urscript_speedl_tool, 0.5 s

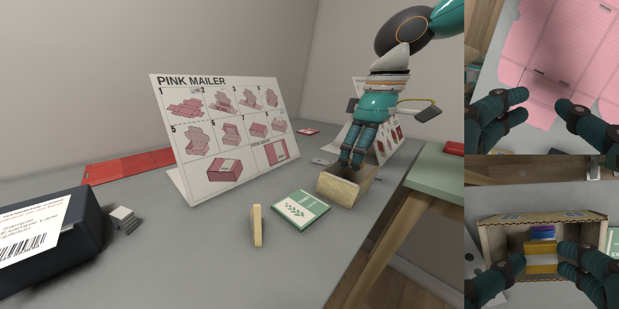R 285 163 320, 0 100 1, -80 0 -60, 29, tips 0 -24 145, 12 23 146, -12 23 147. L -384 76 -120, 0 100 0, -86 0 52, 25, tips 0 22 145, 12 -20 146, -12 -21 147. Base. Head -46 25. Camera 1049, 0 42 91, 100 0 0

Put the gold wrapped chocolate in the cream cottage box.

speedl(in_tool([0.000, 0.000, 0.076, 0.00, 0.00, 0.00]), a=5) # right
rq_move(225) # right
set_thumb([0.000, 0.000, 0.000]) # right
set_index([0.000, 0.000, 0.000]) # right
set_middle([0.000, 0.000, 0.000]) # right
speedl(in_tool([0.000, 0.000, 0.000, 0.00, 0.00, 0.00]), a=5) # left
rq_move(204) # left
set_thumb([0.000, 0.000, 0.000]) # left
set_index([0.000, 0.000, 0.000]) # left
set_middle([0.000, 0.000, 0.000]) # left
set_base([0.000, 0.000, 0.000])
set_head([0.00, 0.00])
